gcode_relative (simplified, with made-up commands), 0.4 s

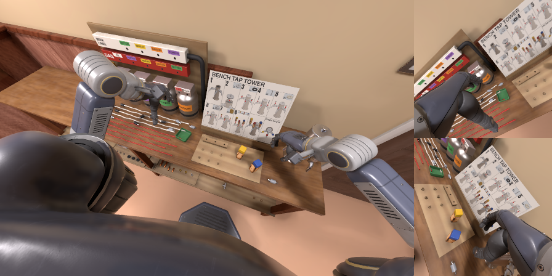R 428 -165 1011, 0 0 -100, 84 54 0, 49, tips 16 15 125, 24 78 126, 6 79 125, -10 40 66, -22 39 60. L 382 295 1131, 0 0 -100, -100 0 0, 96, tips 15 12 123, 21 -106 124, 4 -106 125, -13 -107 122, -28 -104 102. Base. Camera 98 23 1507, 50 18 -85, 33 -94 0

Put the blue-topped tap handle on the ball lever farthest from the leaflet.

T1 G91 G1 X-10.9 Y35.8 Z-77.2 A0.2 B0.0 C9.9 S48.5
